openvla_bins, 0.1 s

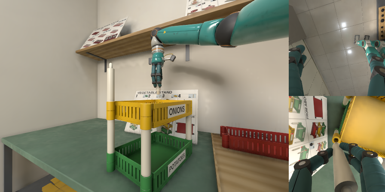R 67 -56 531, 1 100 0, -37 1 -93, 11, tips 0 -14 144, 12 13 146, -12 13 146. L -458 -30 -369, 0 100 0, 71 0 71, 126, tips 0 75 145, 12 -74 147, -12 -74 147. Base. Head -45 0. Camera 1087, 0 -100 0

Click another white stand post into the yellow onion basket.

128 128 128 128 128 128 0 128 128 128 128 128 128 128 128 128 128 128 128 128 128 128 255 128 128 128 128 128 128 128 128 128 128 128 128 128 128
